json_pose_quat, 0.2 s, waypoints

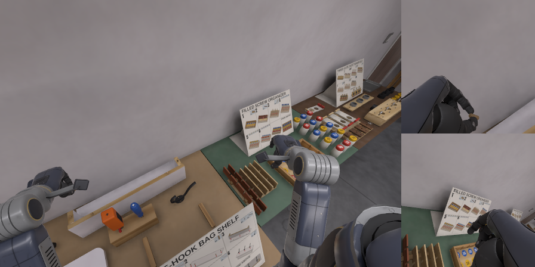R 426 -343 1219, 25 -9 -96, 91 -33 27, 42, tips 15 8 125, 15 86 126, 6 44 74, -10 40 66, -21 39 59. L 441 333 1209, 24 8 -97, -92 -31 -25, 0, tips 15 -35 124, 16 -55 125, 6 -44 69, -10 -41 62, -21 -40 56. Base. Camera 112 -16 1706, 69 -14 -71, -20 -98 0
{"right": {"position": [0.426, -0.343, 1.219], "rotation": [0.109, 0.812, 0.569, 0.078], "gripper": 0.042, "thumb": [0.015, 0.008, 0.125], "index": [0.015, 0.086, 0.126], "middle": [0.006, 0.044, 0.074], "ring": [-0.010, 0.040, 0.066], "little": [-0.021, 0.039, 0.059]}, "left": {"position": [0.441, 0.333, 1.209], "rotation": [0.103, -0.808, 0.576, -0.073], "gripper": 0.000, "thumb": [0.015, -0.035, 0.124], "index": [0.016, -0.055, 0.125], "middle": [0.006, -0.044, 0.069], "ring": [-0.010, -0.041, 0.062], "little": [-0.021, -0.040, 0.056]}, "base": [0.000, 0.000, 0.000]}

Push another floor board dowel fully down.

{"right": {"position": [0.427, -0.344, 1.218], "rotation": [0.108, 0.809, 0.573, 0.079], "gripper": 0.041, "thumb": [0.014, 0.009, 0.125], "middle": [0.006, 0.043, 0.074], "little": [-0.021, 0.039, 0.060]}, "left": {"position": [0.482, 0.266, 1.171], "rotation": [0.082, -0.780, 0.617, -0.059], "gripper": 0.001, "thumb": [0.015, -0.036, 0.124], "index": [0.016, -0.053, 0.124], "middle": [0.006, -0.043, 0.070]}}
